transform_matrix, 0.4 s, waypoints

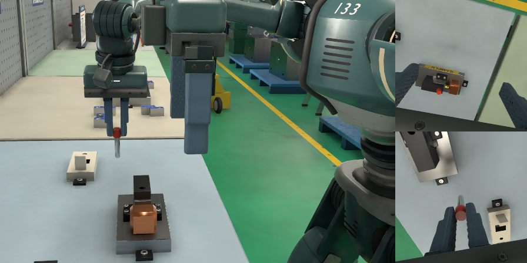R 496 -72 160, 0 -16 -99, 100 -1 0, 15. L 421 351 293, 0 0 -100, 0 100 0, 110. Base. Camera 486 802 423, -16 -94 -29, -99 16 3
right matrix: 0.013 1.000 -0.001 0.496 0.987 -0.013 -0.161 -0.072 -0.161 0.002 -0.987 0.160; gripper: 0.015
left matrix: -1.000 0.000 0.000 0.421 0.000 1.000 0.001 0.351 0.000 0.001 -1.000 0.293; gripper: 0.110
base: 0.000 0.000 0.000

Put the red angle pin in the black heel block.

right matrix: 0.014 1.000 -0.006 0.456 0.971 -0.015 -0.238 0.048 -0.238 -0.002 -0.971 0.168; gripper: 0.000
left matrix: -1.000 0.000 0.000 0.421 0.000 1.000 0.000 0.351 0.000 0.000 -1.000 0.293
